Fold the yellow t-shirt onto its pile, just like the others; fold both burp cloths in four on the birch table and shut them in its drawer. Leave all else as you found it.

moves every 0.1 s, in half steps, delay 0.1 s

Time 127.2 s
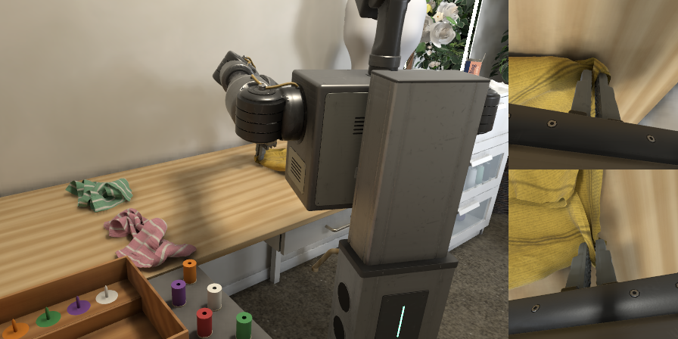C523 R541649659460589521449460576008e600568590 L509650636493594532438470572008e485557566

hold
hold
R500500500500500500509 L500498500500500500509
hold
R498500501
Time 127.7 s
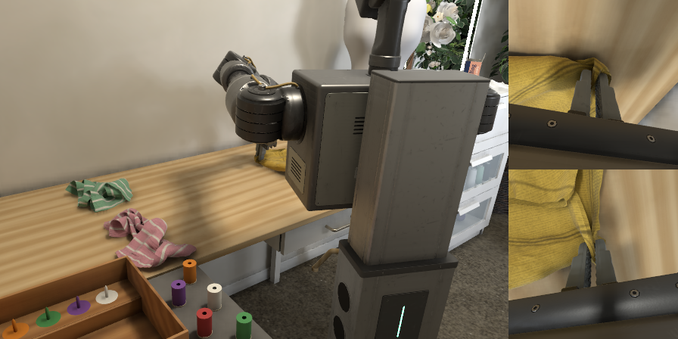C523 R541649659460589521449460576013e600568590 L509650636493594532438470572009e485557566

hold
R499498498500500500509 L498500501500500500509
R500498500
R498498501500500500508 L498498501500500500508
hold
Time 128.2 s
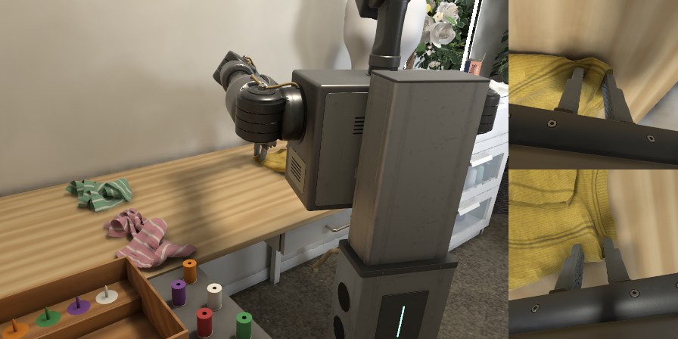C523 R540649659460589521449460576034e599568589 L508650636493594532438470572034e485557566

R498498501 L498496501
R500488500497506500500 L500490500
R500478500494510499500 L500478500499500498500
R502466499490518500500 L500466497497500497500e495470497
R503460497488522502500 L498458494497502497500
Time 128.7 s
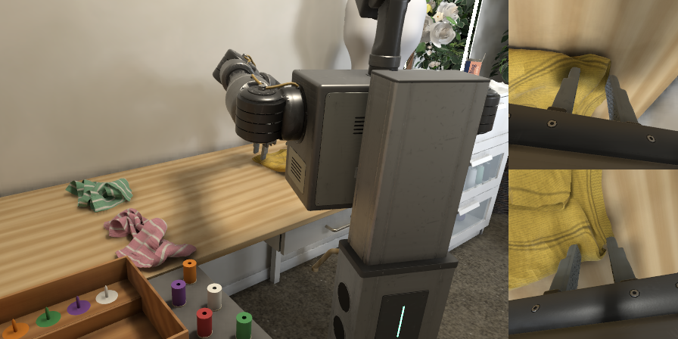C523 R540646659461590520454462580034e598566589 L508646636494595532437472573034e485554566

R507452497484526503500 L494452489497502497500
R512450496484530503500 L493448485496502495500
R515446493481534502500 L491444479495500494500
R518448491481536502500 L489442473495502494500
R524448491478536502500 L485444466493502495500
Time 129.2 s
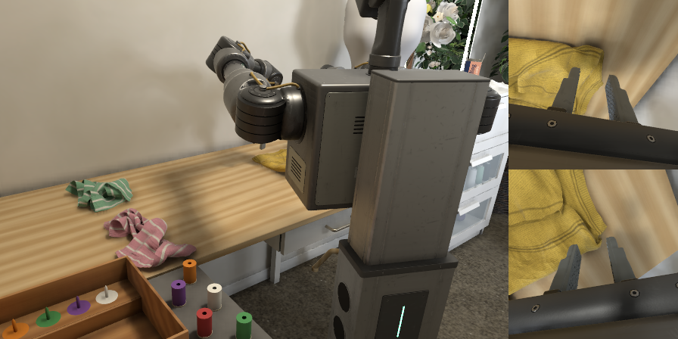C523 R543634658464592517477474594034e599558590 L507634632498596529437476574034e478545563

R528454487478536502500 L482446461496502495500
R533458487480534501500 L481452457496502495500
R534464485483532501500 L480458452495502494500e453460473
R532470485484528503500 L481464454
R531476488486526501500 L483470457495500497500
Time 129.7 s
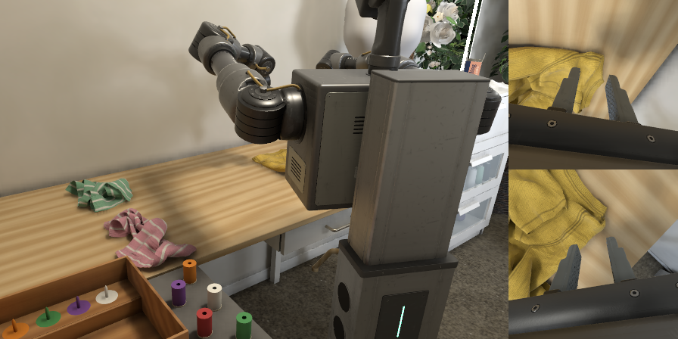C523 R550624655467594512504489599034e605551591 L502622622502597526438481576034e467535557

R527482489488520502500 L484478464
R519488492491516502500 L487484472496500498500
R512494496 L492492483
R506498498497504500500
R502500499
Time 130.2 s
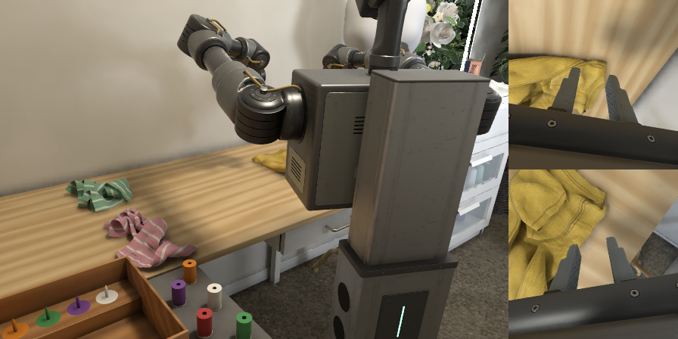C523 R555622653467594510516495599034e609549592 L500619616503597524437483576034e462532553

L502500499
hold
hold
R489502496499510498500
R478506492497520500500
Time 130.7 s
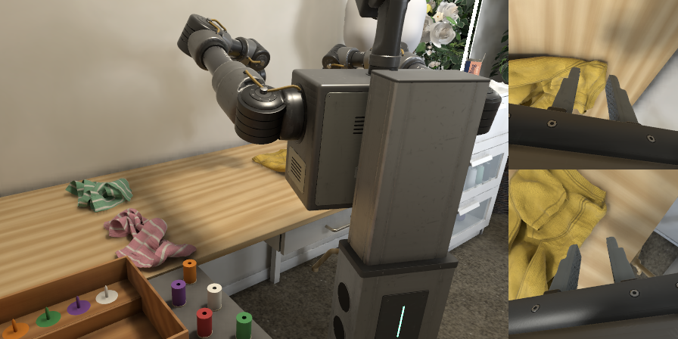C523 R554622653468594510518495598034e608549591 L500619616503597524437484576034e462532553

R466512486496530498500
R463514486496534498500
R458518483496536498500
R455522482496538498500
R455528482497540497500
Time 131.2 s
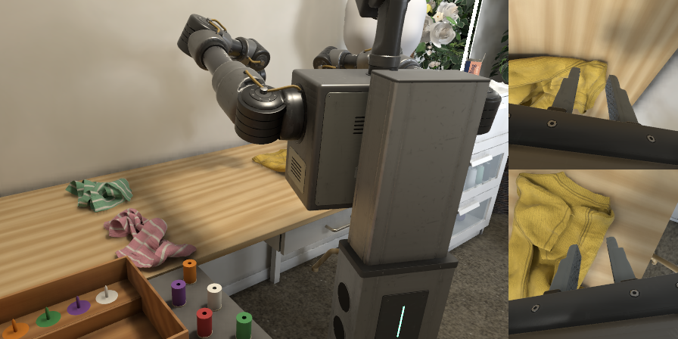C523 R545625650473595515544498590034e602552590 L500619616503597524437484576034e462532553

R452532482499540498500
R454536481499542498500
R458536483497542500500
R462540484498540501500
R467540488501538502503
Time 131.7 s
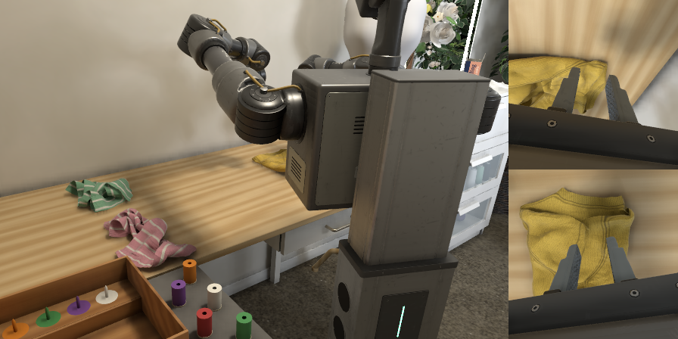C523 R535634646480596521571499570034e590558586 L500619616503597524437484576034e462532553

R473540488501538502500
R477534490501536502500 L500500500
R482530494501532502500
R486524496501528502500
R492516496500518500500
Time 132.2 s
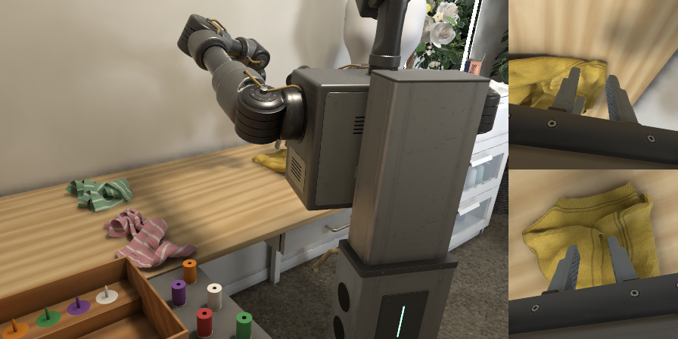C523 R529642643486595527588500547037e581565581 L500619616503597524437484576034e462532553

hold
hold
hold
hold
R500504500
R500508500
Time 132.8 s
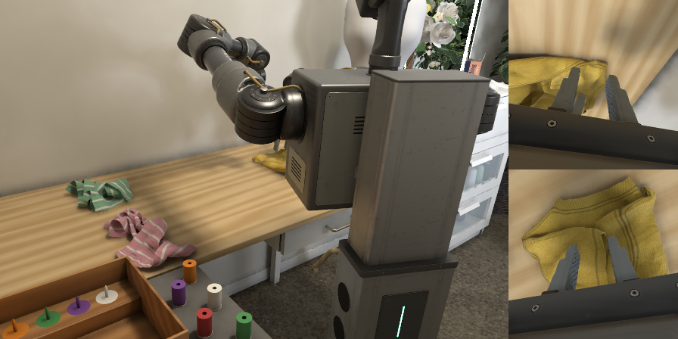C523 R529643643487595528590500544037e579566580 L500619616503597524437484576034e462532553

R502514499
R502518499
R502524499
R502526499
R502526499
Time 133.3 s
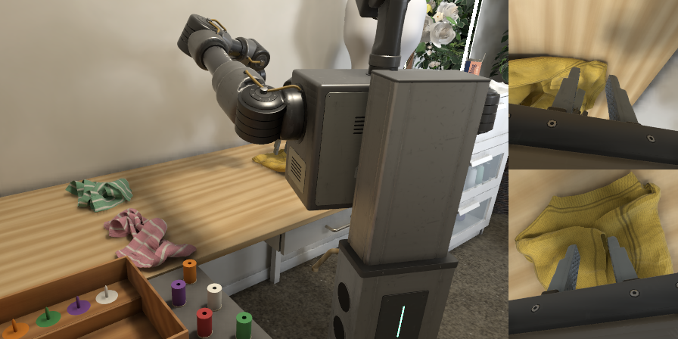C523 R529648643487595527590500544037e579569580 L500619616503597524437484576034e462532553

R503524497
R500518497
R500510500
R500504500500500500497
R499502498500500500509
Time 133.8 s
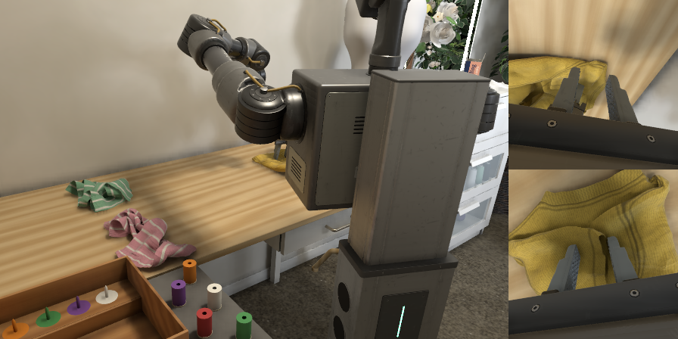C523 R529651643487595527590500544037e578572579 L500619616503597524437484576034e462532553

hold
hold
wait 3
R500500500500500500494
R499500498500500500490
R496500498
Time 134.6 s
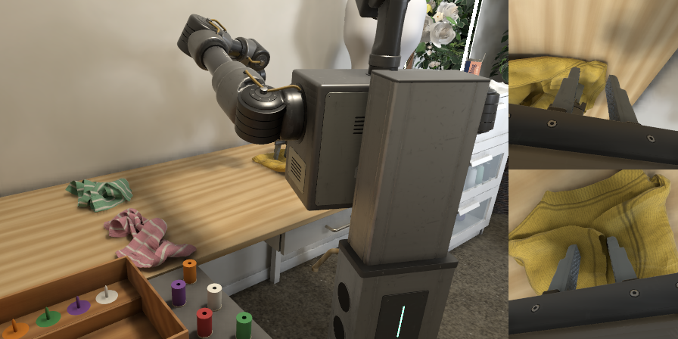C523 R529652643487595528590500544031e578572579 L500619616503597524437484576034e462532553

R496500498500500500490
R496500498
R499500498500500500493
R497500497
R497500497500500500496
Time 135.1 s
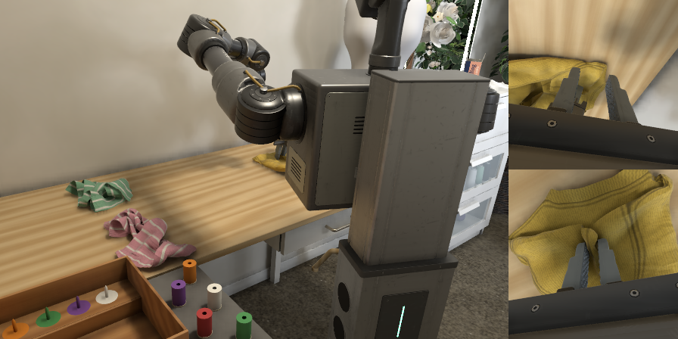C523 R528652642487595527590500544014e577572578 L500619616503597524437484576034e462532553

R496500498
R496500498500500500497
R496500498
R496500498500500500495
R496500498
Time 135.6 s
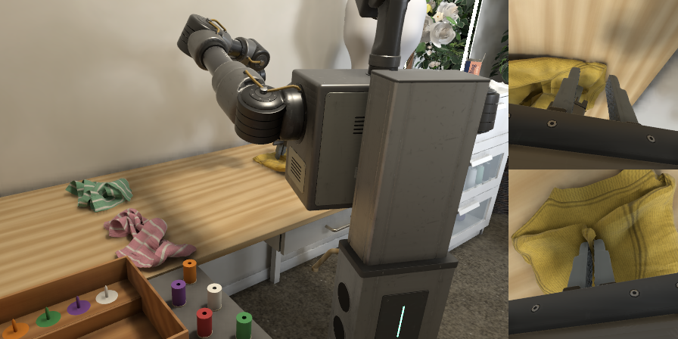C523 R527651642487595527590500544004e576572577 L500619616503597524437484576034e462532553

R496500498
hold
R499500498
hold
hold
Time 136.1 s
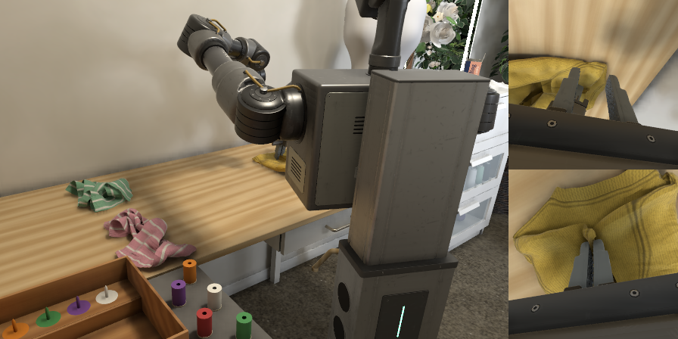C523 R527651641487595527590500544004e575572577 L500619616503597524437484576034e462532553

R501494502
R503488500
R504480502
R507476502
R507472505
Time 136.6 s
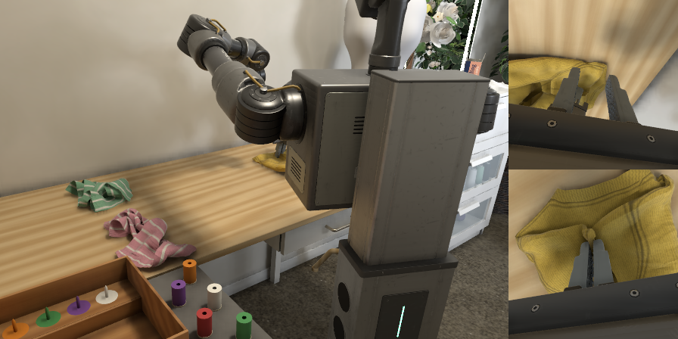C523 R527648642487595527590500544004e577570579 L500619616503597524437484576034e462532553

R508474504
R505478503
R504482502
R504488502
hold
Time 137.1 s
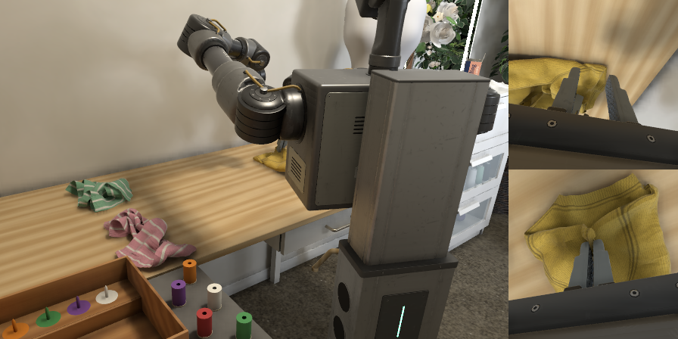C523 R529644643486595527590500544004e580566580 L500619616503597524437484576034e462532553

hold
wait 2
R503498500498500501500
R507494505498498504500
R512492508496498508500
R515492509495496509500
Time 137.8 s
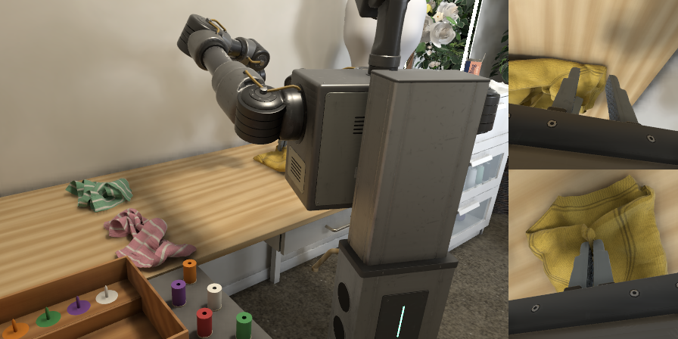C523 R530643643484595526589502545004e583566582 L500619616503597524437484576034e462532553

R516496510493496511500
R516498510493496511500
R515502509493496511500
R516504507492496512500
R516508507492496512500
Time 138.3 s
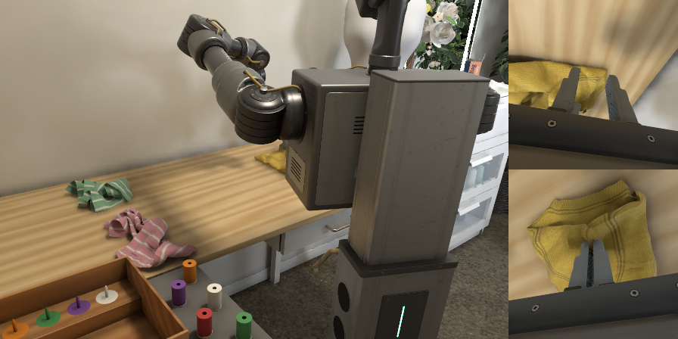C523 R533643646475595520587513547004e590566586 L500619616503597524437484576034e462532553

R516512507492496512500
R512516506493496511500
R509516505495498509500
R508514504496498508500
R504512502495498507500
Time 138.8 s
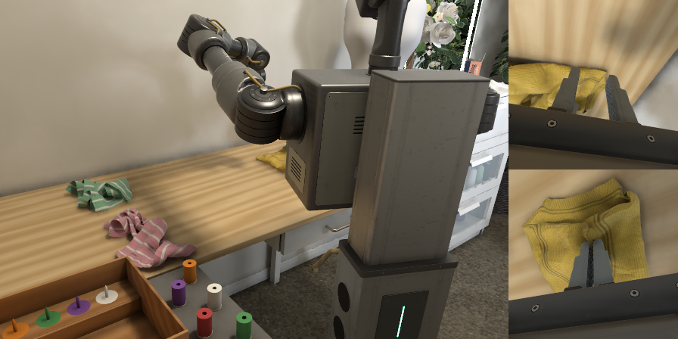C523 R536646647467593514585523548004e594569588 L500619616503597524437484576034e462532553

R503508500
hold
hold
hold
hold
R504498502500500500510
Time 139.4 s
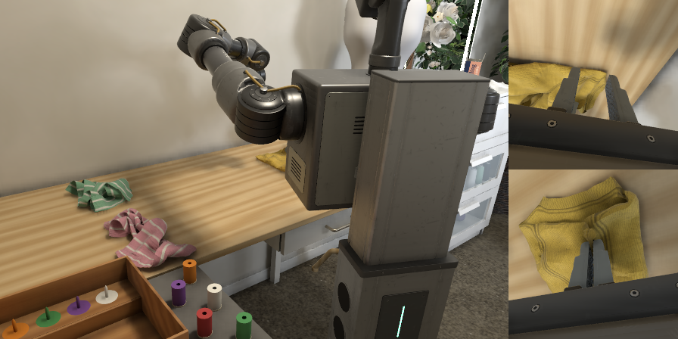C523 R537647647466593512584525549004e593570587 L500619616503597524437484576034e462532553

R505498503500500500514
R507498505
R507498505500500500509
R507498505
R508498504500500500509
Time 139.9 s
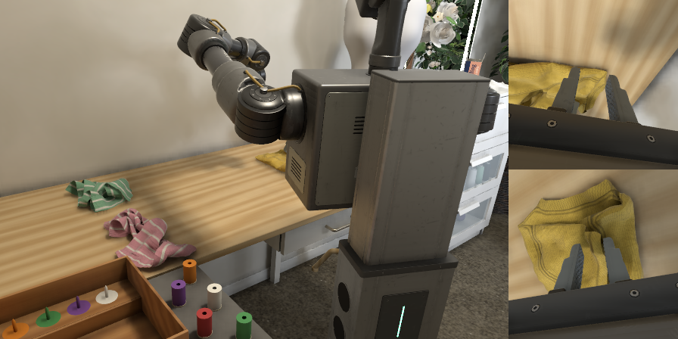C523 R538647648466593512584525549027e593570587 L500619616503597524437484576034e462532553

R507500502
R507498502500498500500
R504492502502494499500
R501484502503490497500
R500476500505484496500
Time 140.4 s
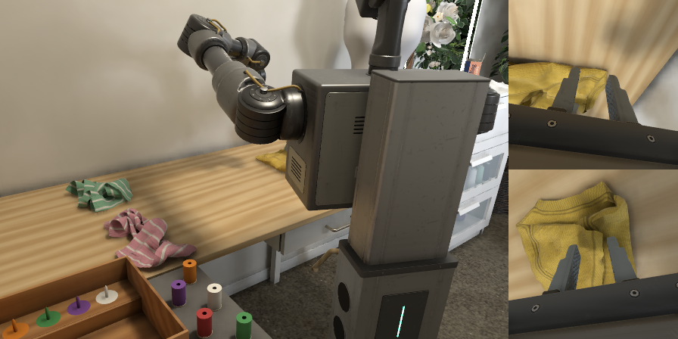C523 R539645649466593512582524552036e594569587 L500619616503597524437484576034e462532553

R500472497503480495500
R503466497505474493500
R505464496507472492500
R506464495508468491500
R509466492507466492500
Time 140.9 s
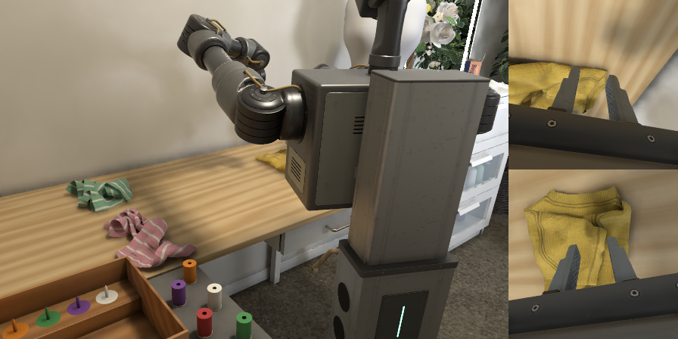C523 R540638648469594510571516569036e592563587 L500619616503597524437484576034e462532553

R511468491507464489500
R513470487507464489500
R513474487507462489500
R516478485507464492500
R517484486507466492500
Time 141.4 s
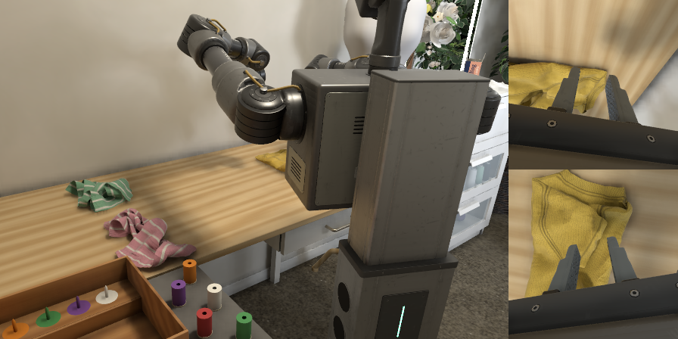C523 R543631646474596506548507587036e594555588 L500619616503597524437484576034e462532553

R519486485507468492500
R516490485507472492500
R514494486505476493500
R511498488503480495500
R511500491502484496500
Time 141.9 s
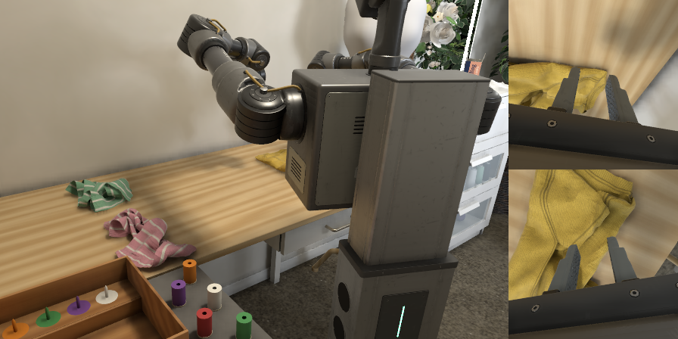C523 R547629643478597506528500596036e600550589 L500619616503597524437484576034e462532553

hold
R503498497
hold
hold
R500500500
B504500505
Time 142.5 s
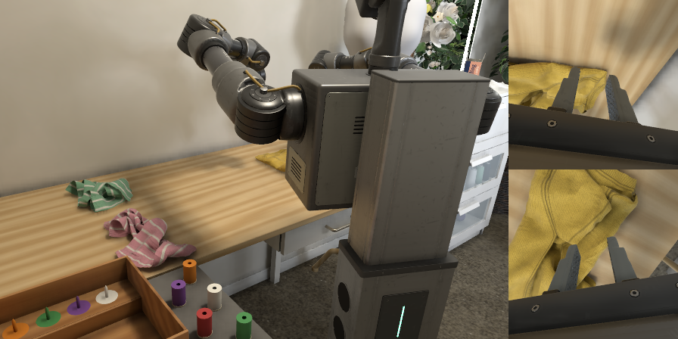C523 R547629642479598505524500597036e601549589 L500619616503597524437484576034e462532553

B516500517
B531501533
R494506505 L494506505 B540502543
L491508508 B537502541
B525501526
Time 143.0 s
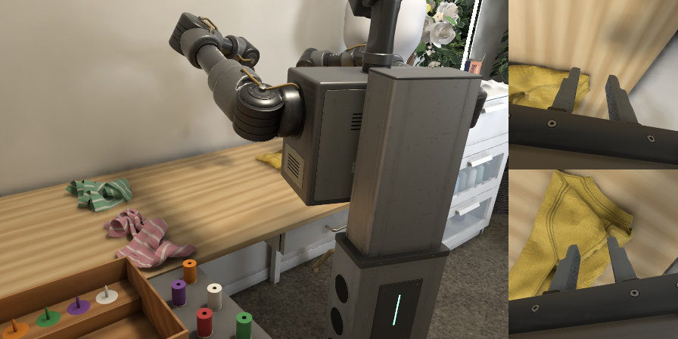C523 R528629652478598503515500599036e584549606 L483619622501597524430484570034e449532555

hold
R514486486 L516486485
hold
hold
L496500495
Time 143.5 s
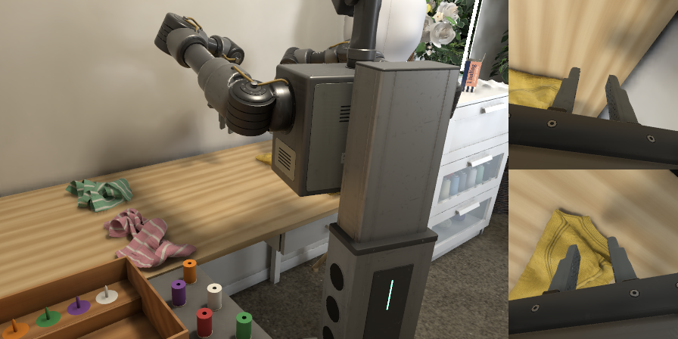C523 R522628654478597503512500599036e584548609 L478618622500597524429483568034e447531555

L490510513499500498500
hold
hold
hold
hold
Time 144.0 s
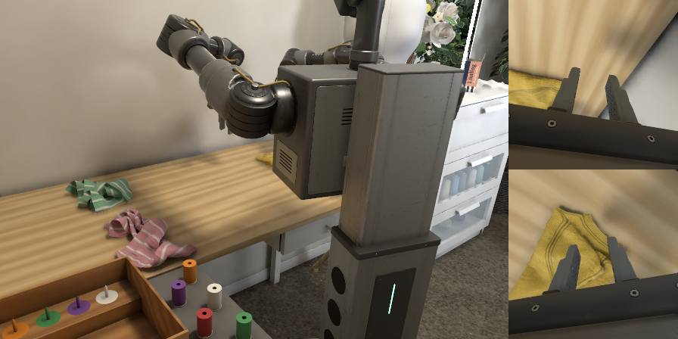C523 R522630655478598502512500599036e582549609 L477620624501597523429484568034e448532556

hold
R505504506500494500500 L510506510499500498500
R513504507499488498503 L527508517496502498503
R523500507499484498500 L542508520
R528500506502482499505 L547508521496502498500
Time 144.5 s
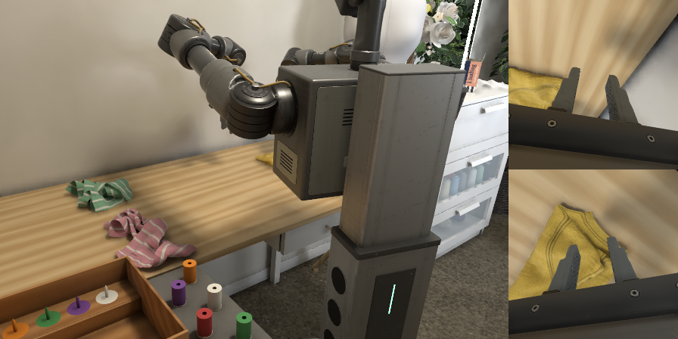C523 R523629655479598501507500600039e582549609 L480620625502597522429485569037e451533558

R529502507502480499500 L550512524496504498500
R529506507502478499503 L552516527496504498503
R527508509499478498500 L555520530496504498500
R530510509499478498503 L557522529495502497500
R527512509499478498500 L557524529495502497500
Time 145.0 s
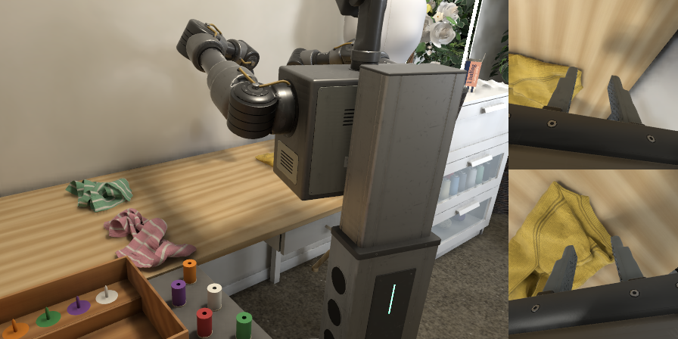C523 R530630657480598498490500600048e586549610 L493623631504598519431489571040e464538566

R527514509500476500503 L554528529495504497504
R523518507500476500500 L548532528496504498500
R521520507500476500500 L542534527497504497500
R515520503500476500500 L539534523497504497500
R512520503500478500505 L532534521495504497504
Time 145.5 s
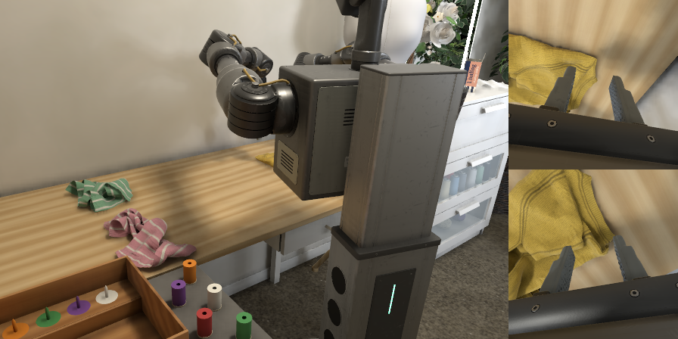C523 R536634659481598494471500596050e587551611 L505630638507599515432494573044e478546572

R508522504500478500500 L527534517
R507524502500478500500 L521534517496502498500
R504522502500480500500 L516532513497502497500
R501518502500482500503 L512530511497504497500
R500516500500482500500 L509524508497504497500
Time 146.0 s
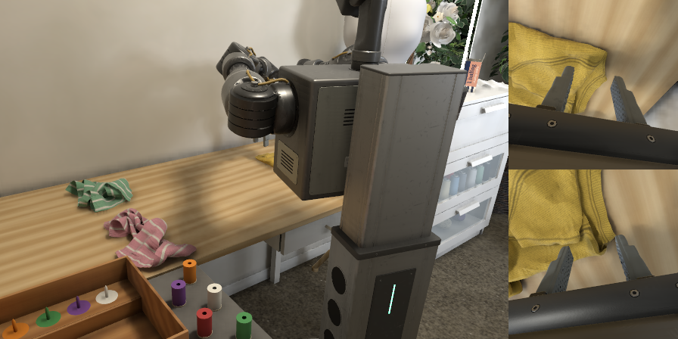C523 R538639660482598491454500589059e584555610 L510639642509599511434498575048e489554575

R499514498500484500500 L507520505496502498503
R500510500500490500500 L503512503
hold
hold
hold
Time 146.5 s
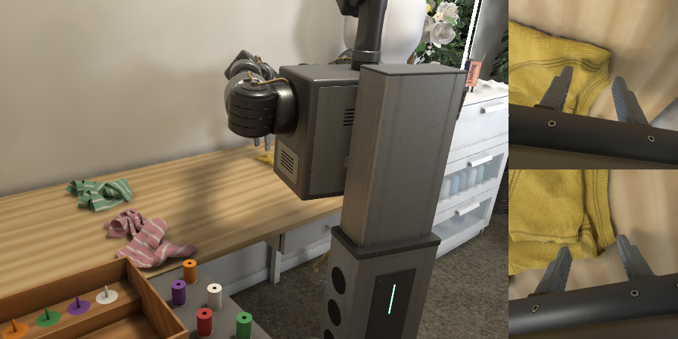C523 R538642660483598489446500584058e583557610 L511642643511599509435500576051e493557575

L500498500
hold
hold
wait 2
Re496506501
Re490514498
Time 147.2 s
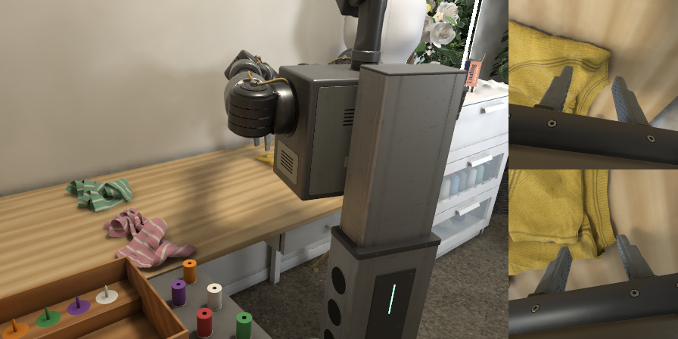C523 R538642660483598489447500585058e582557610 L511642643511599509435500576051e493557575

hold
R500504500e492514496 L500504500
R502508499e492516496 L500508500
R502514499499500498500e489518493 L500514497499500498500
R502518499e489520496 L500518497
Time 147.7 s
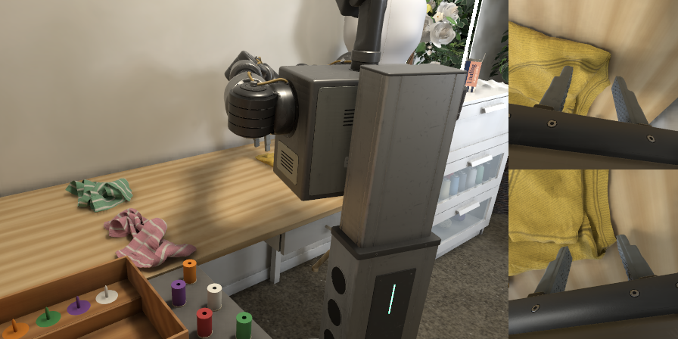C523 R538643660483598489447500585058e580561609 L511643643511599509435500576051e493558576

R503524500497500500500e489528493 L500524497499502498500
R501528502497500500500e488532494 L502530499499502498500
R501530502497500497500 L503532497496500498500e514522502
R502532499497500497500 L500530497496500498500e511520501
R500526497 L500526497e510520500
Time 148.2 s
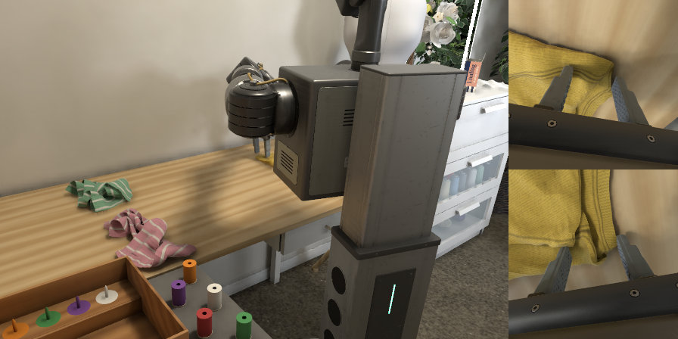C523 R538650660484598486447503584058e577568607 L511650642512599506435503576051e495563576

R500522497 L500524497499500498500
R502514499e492522493 L502518499
R502510499e486528488 L500510500499500498497
R502506499 L500504500500500500496
L500504500500500500509
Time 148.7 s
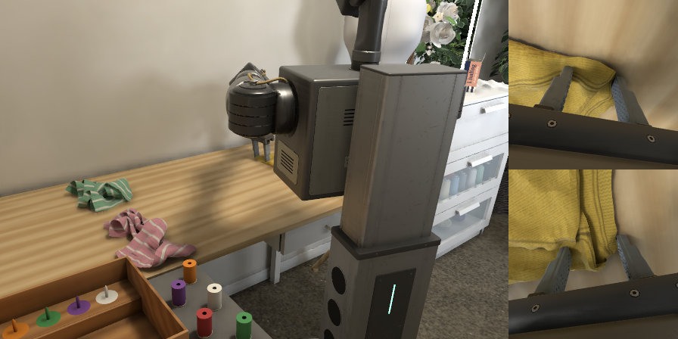C523 R538653659484598486447503585058e575573605 L511653642513599505436505576047e497567576

L500504500
hold
hold
hold
R502504499499500498492e512488506 L502504499500500500493
R502504499499500498490e521472514 L503504497500500500490
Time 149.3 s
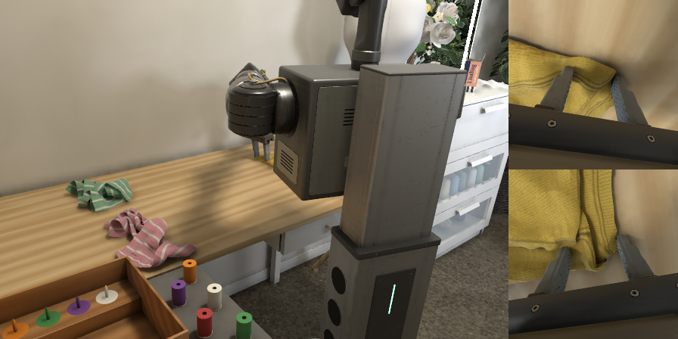C523 R538653659484598486447503585058e575572606 L512653642513599506436504576050e497567576

R503504497499500498490
R503504497500500500490 L503504495500500500490
R503506497500500500490 L502504496500500500491
R503506497500500500490 L502504496500500500490
R502504496500500500492 L503504497501500502496
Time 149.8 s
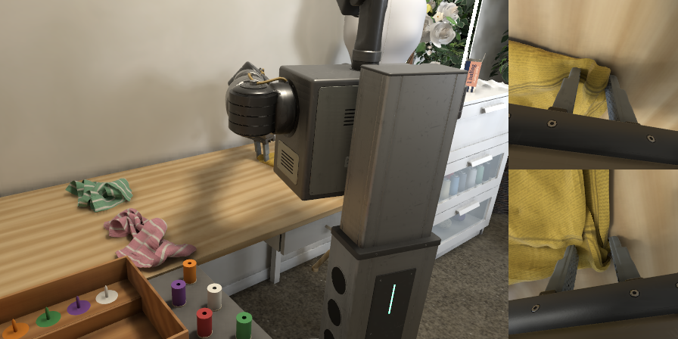C523 R539653658485598485447505585037e578569608 L512653641514599505436505576029e496566576

R502506496500500500490 L503504497501500502490
R502506496 L503504497
R505506496501500502490 L500504497500500500497
R503506495500500500490 L502504496
R503506495500500500492 L503504497500500500493
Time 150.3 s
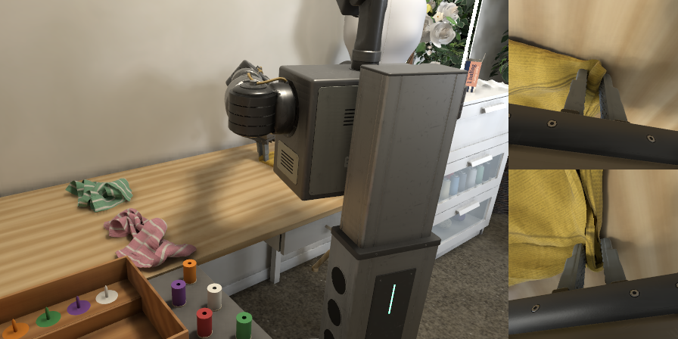C523 R540653657485598486447504585018e581566609 L513653640513599506436504576017e494565576

R503506495 L503504497
R503506495498500501494 L502506496500500500495
hold
R503508495 L505506496
R503508495 L505506496
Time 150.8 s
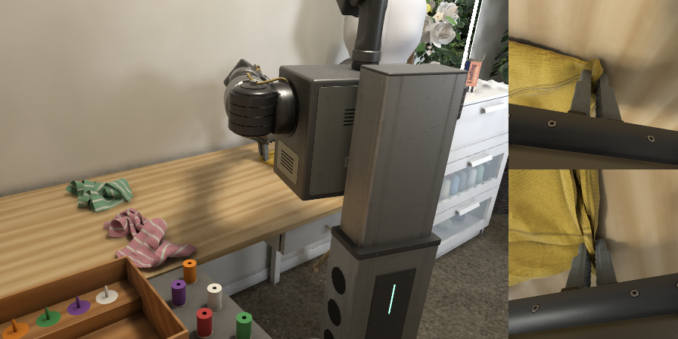C523 R540653656485598485447504585008e583565610 L514653639513599506436504576008e493564576

R505508493 L503506495
L502506496
hold
hold
R505498496 L502496496
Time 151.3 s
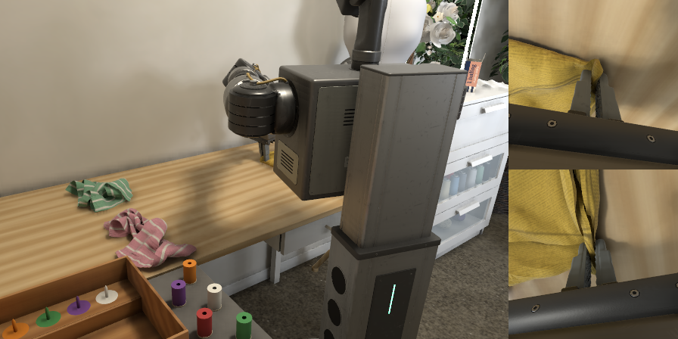C523 R541653656484598485447504585008e584564611 L514653639513599506436504576008e492564575

R507486492502500499500 L505484493
R508472491503500500500 L508470491501500502500
R508458488504498502500 L510460487
R513448484 L512448483504502502500
R515440480503500503500 L512442480504502502500
